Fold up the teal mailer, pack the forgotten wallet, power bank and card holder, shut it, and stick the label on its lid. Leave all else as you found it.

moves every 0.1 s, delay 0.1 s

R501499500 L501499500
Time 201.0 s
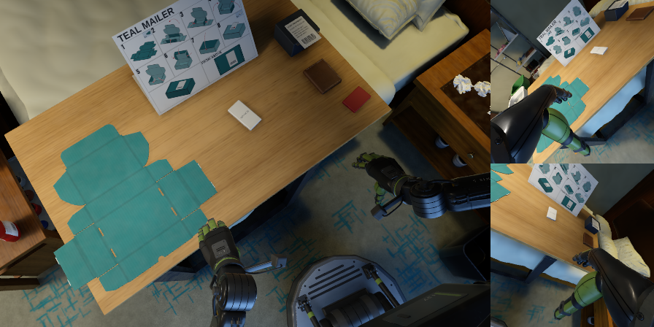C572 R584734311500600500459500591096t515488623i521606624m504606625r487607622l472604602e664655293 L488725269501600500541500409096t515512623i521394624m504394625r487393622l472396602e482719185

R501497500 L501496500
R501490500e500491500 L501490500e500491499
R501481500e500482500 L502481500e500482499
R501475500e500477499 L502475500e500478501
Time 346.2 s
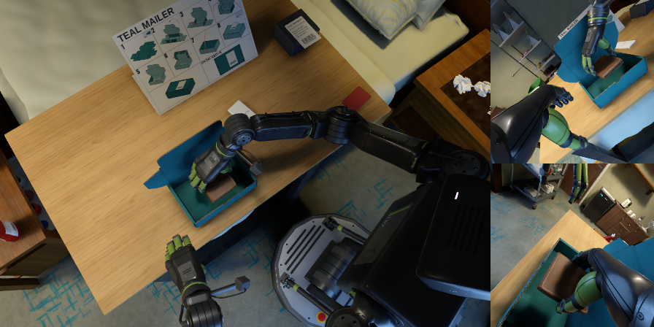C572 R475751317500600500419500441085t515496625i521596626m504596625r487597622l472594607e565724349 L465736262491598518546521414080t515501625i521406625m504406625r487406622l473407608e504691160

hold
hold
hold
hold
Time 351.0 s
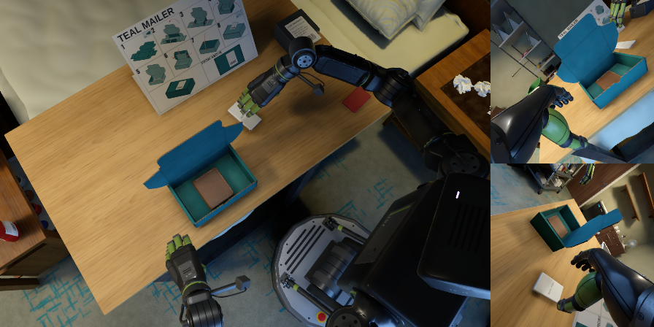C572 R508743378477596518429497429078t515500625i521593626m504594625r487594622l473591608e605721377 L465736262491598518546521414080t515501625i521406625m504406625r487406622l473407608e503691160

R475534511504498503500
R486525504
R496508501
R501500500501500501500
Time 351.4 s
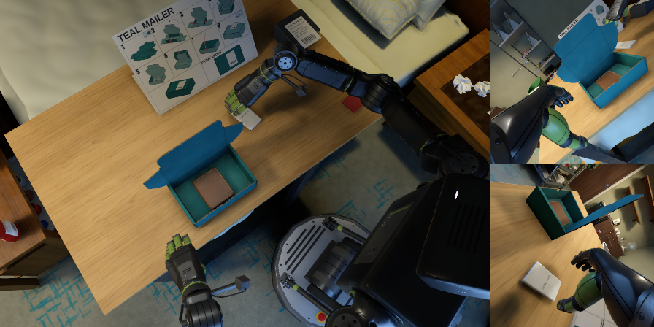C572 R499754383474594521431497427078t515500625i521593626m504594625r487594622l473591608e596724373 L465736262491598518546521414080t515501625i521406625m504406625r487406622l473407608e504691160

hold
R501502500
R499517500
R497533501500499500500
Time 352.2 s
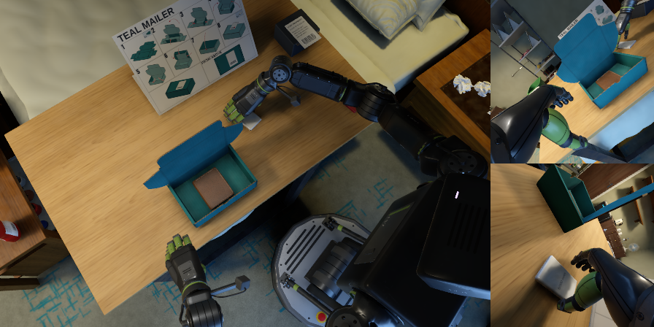C572 R497773383473594521433497426078t515500625i521593626m504594625r487594622l473591608e595730370 L465736262491598518546521414080t515501625i521406625m504406625r487406622l473407608e504691160

R502509500
hold
Rt502505500i500496500m500495500r500495500l499494501
Rl499494501
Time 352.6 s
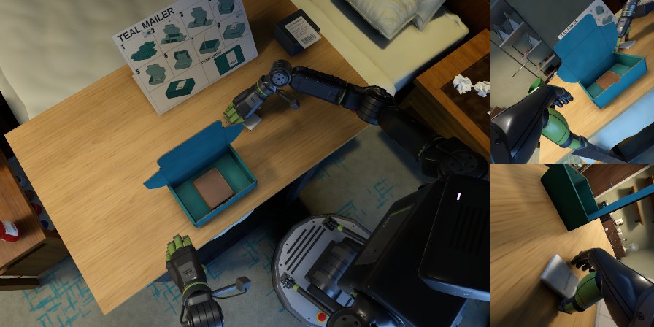C572 R497775383472594522433497426079t513500624i521594626m504594625r487594622l473591608e594732368 L465736262490598519546521414080t515501625i521406625m504406625r487406622l473407608e503691160

Rm500495500r500495500l499496500
Rt502506500i500495500m500495500r500495500l499501499
Rt501507501i500495500m500495500r500495500l499503498
Ri500494500m500495500r500495500l499507498
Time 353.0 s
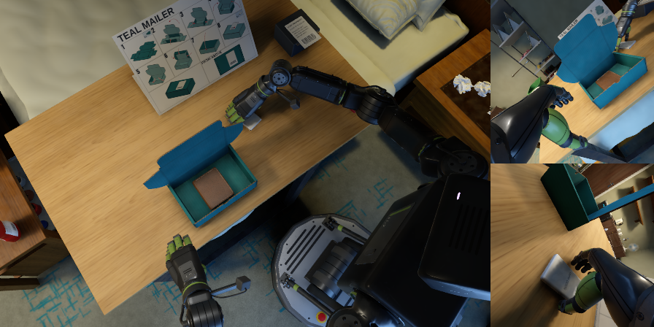C572 R497775383472594522432497426074t514500624i520592625m504587625r487587622l473582611e595732369 L465736262491598518546521414080t515501625i521406625m504406625r487406622l473407608e503691160

Rt501508501i501494501m500495500r500495500l499508498
Rt502507501i501494501m500495500r500495500
Rt502506500i501494500m500495500r500495500
Ri500496500m500495500r500495500
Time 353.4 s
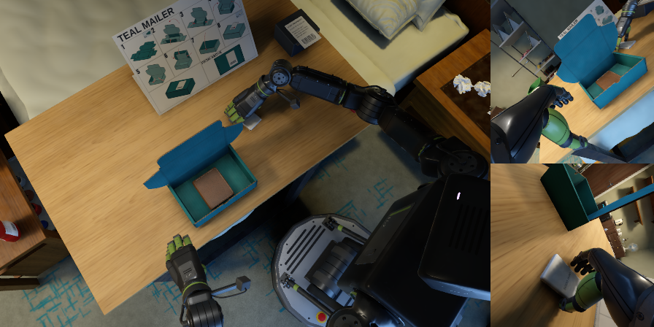C572 R497775383472593522433497426067t513503624i521589626m504581626r487581622l472589609e595732369 L465736262491598518546521414080t515501625i521406625m504406625r487406622l473407608e503691160

Rt502505500i500496500m500495500r500495500
Rt502507500i500495500m500495500r500495500
Rm500494499r500495500
Rm500494499r500495500
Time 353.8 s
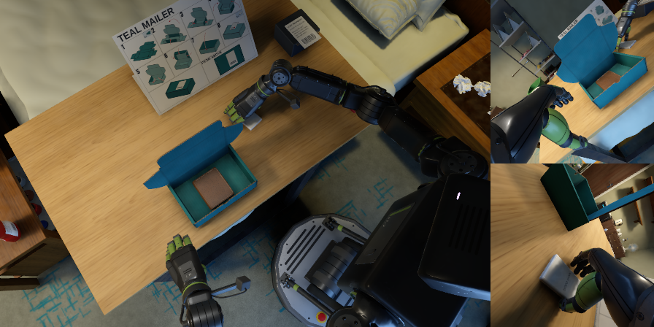C572 R497775383472593522433497426063t513504624i520588625m504575626r487575622l472590609e595732369 L465736262491598518546521414080t515501625i521406625m504406625r487406622l473407608e503691160

Rt502503501i501494501m500500499r500495500
Ri501494500m500501500r500495500
Rr500495500
R502505501t502502500i501496500r500495500
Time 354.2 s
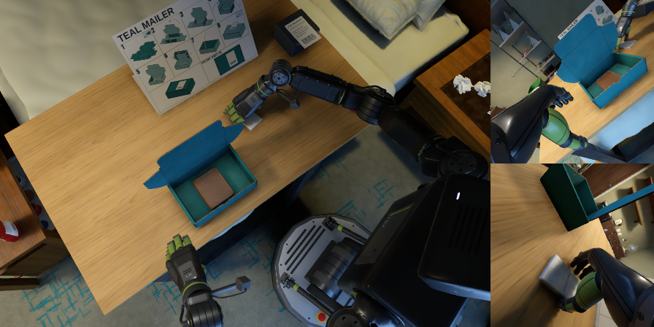C572 R497775383472593521433496426062t513503624i521585625m504575625r487568622l472590609e594732368 L465736262491598518546521414080t515501625i521406625m504406625r487406622l473407608e503691160

Rt502501500i500495500r500495500
Rr500495500
Ri500495500r500494500
Rr500494500
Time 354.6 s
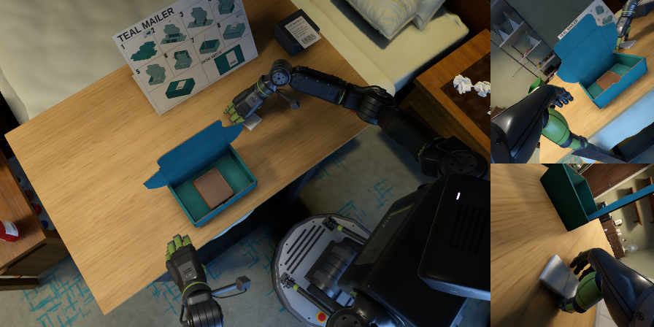C572 R497775383472593521433496426062t513503624i520584625m504575625r487562622l472590609e594732368 L465736262491598518546521414080t515501625i521406625m504406625r487406622l473407608e503691160

Ri501495500r500494500
Rr500494500
Rt502507501i501498501m500499500r500509500
Rt503515500i500493500m500497499r500518500
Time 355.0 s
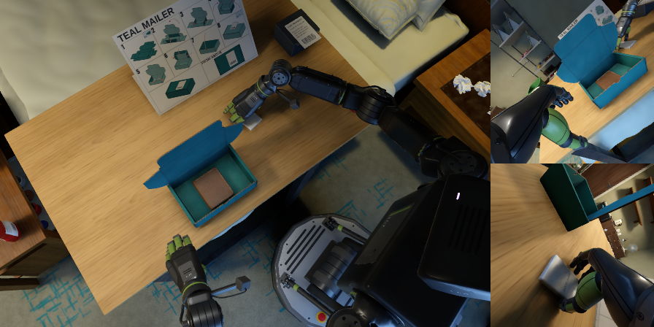C572 R497775383472593521433496426062t513503624i521584625m504575625r487555622l472590609e594732368 L465736262491598518546521414080t515501625i521406625m504406625r487406622l473407608e503691160

Rt503524499i500489499m500495498
Rt503524498i500487499m500494498
Rt503524498i500488499m500489498r500500499
Rt503523497m501485497r500497500
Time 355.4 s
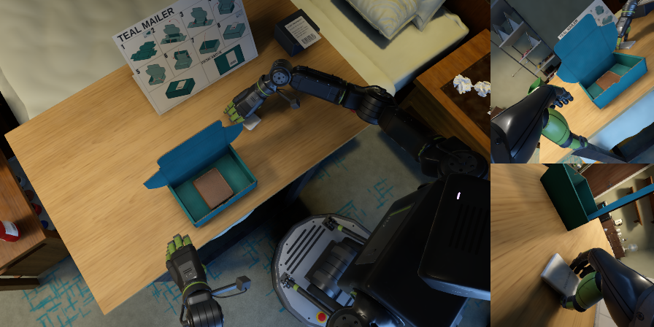C572 R497775383472593522433497426054t513509624i520578625m504577625r487573622l472590609e595732369 L465736262491598518546521414080t515501625i521406625m504406625r487406622l473407608e503691160

R503494500r500496500e501494505
R504473501
R506453501500501500500
R510446500500502500500
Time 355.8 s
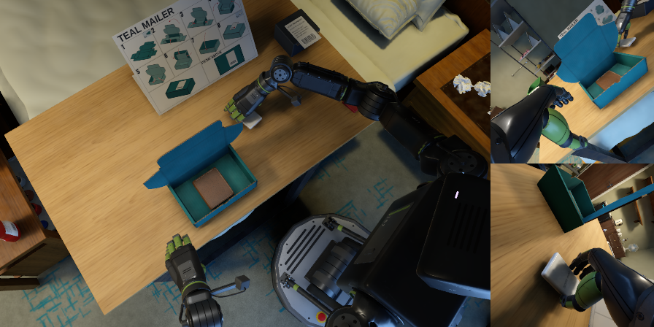C572 R498768383472594521433497426051t515510624i521578625m504574626r487569622l472590609e595730370 L465736263491598518546521414080t515501625i521406625m504406625r487406622l473407608e503691160

R515448497500502500500
R519450494500503500500
R525460485t500522498i500490499
R529471475499502500500
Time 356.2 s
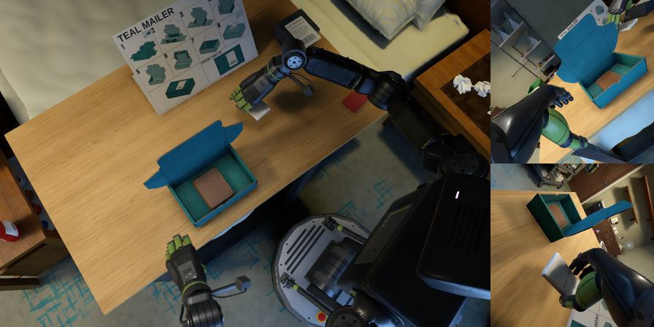C572 R504747381473594523430497429051t515510624i521578625m504574626r487569622l472590609e601723376 L465736262491598518546521414080t515501625i521406625m504406625r487406622l473407608e504691160

R530484465499503500500
R527492458499503500500
R518497453499502499500t499522497
R505499450500502499500
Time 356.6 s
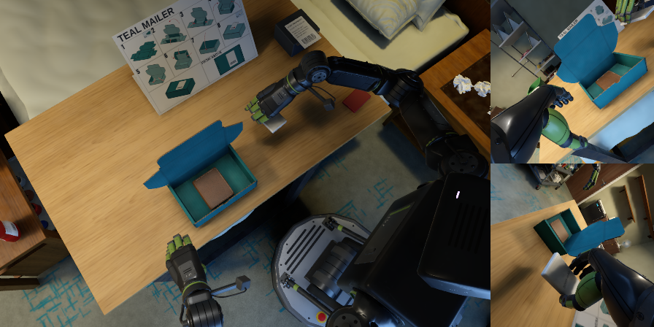C572 R516741365474594523427497432051t515510625i521578626m505574626r487569622l472590609e612723378 L465736262491598518546521414080t515501625i521406625m504406625r487406622l473407608e504691160

R491500451500503500500
R480499454
R473500457499502500500
R468503461499503499500
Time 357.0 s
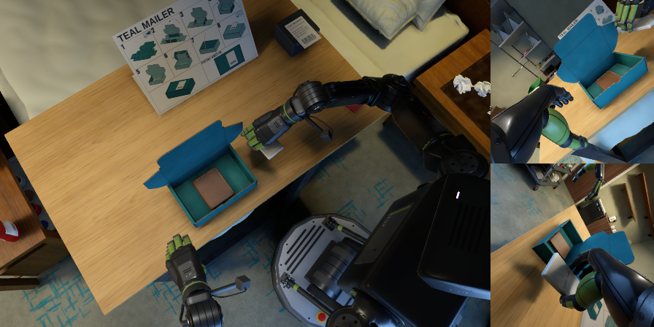C572 R511741345475594524425497434051t514510624i521578626m505574626r487569622l472590609e605726376 L465736262491598518546521414080t515501625i521406625m504406625r487406622l473407608e503691160

R465505464500503500500
R463507468
R461509471500502501500
R459511474500503501500
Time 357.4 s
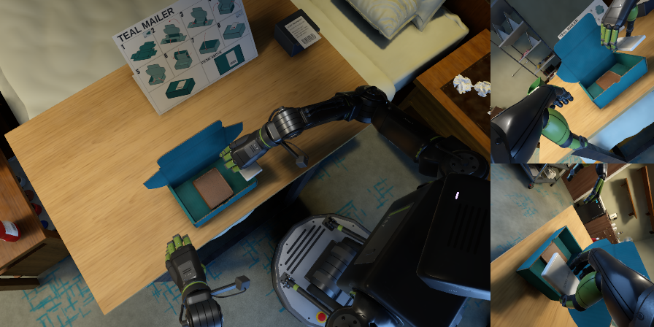C572 R495744330477594525422498437051t514510624i521578626m505574626r487569622l472590609e587727367 L465736262491598518546521414080t515501625i521406625m504406625r487406622l473407608e503691160

R458513476500503500500
R458514477500502501500
R468511482500502501500
R486504492
